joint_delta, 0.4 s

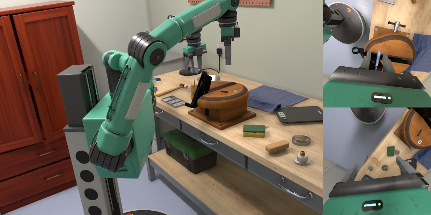R joints 155 -4 -127 57 -18 104 -133, 499 48 1208, 0 0 -100, 0 100 0, 110. L joints 10 124 29 117 139 -103 -8, 335 362 1077, 1 0 -100, 74 67 1, 34. Torso joints 395. Camera 521 -1220 1536, -22 90 -38, 98 19 -11

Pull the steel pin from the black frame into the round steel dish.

R502502500503500499500500 L501501501501502500501466
